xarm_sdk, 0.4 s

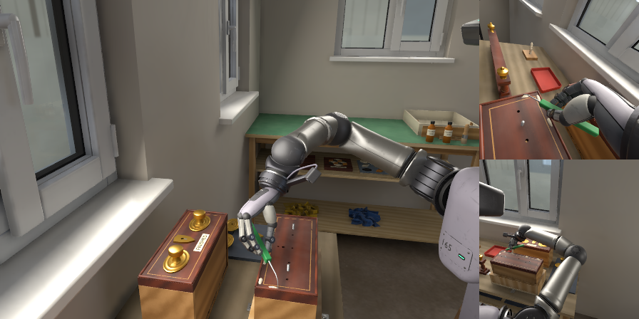R 543 0 212, -9 41 -91, 97 23 1, 7, tips 12 27 104, 18 47 105, 4 47 106, -11 42 103. Base. Camera 676 578 603, -14 -93 -34, -99 15 0
arm.set_servo_cartesian([543.3, -0.1, 211.9, 179.6, -24.9, 103.5])
arm.set_gripper_position(78)
arm.move_thumb(12.0, 27.1, 104.4)
arm.move_index(17.9, 46.9, 105.1)
arm.move_middle(3.6, 47.1, 105.7)
arm.move_ring(-11.1, 42.3, 102.6)
base.move(0.0, 0.0, 0.0)

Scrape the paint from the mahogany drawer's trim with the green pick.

arm.set_servo_cartesian([575.7, -12.9, 211.7, 179.4, -24.8, 103.5])
arm.set_gripper_position(0)
arm.move_thumb(12.1, 40.8, 99.7)
arm.move_index(17.3, 39.9, 102.3)
arm.move_middle(3.2, 43.0, 103.6)
arm.move_ring(-10.2, 40.1, 101.5)
base.move(0.0, -0.2, 0.0)
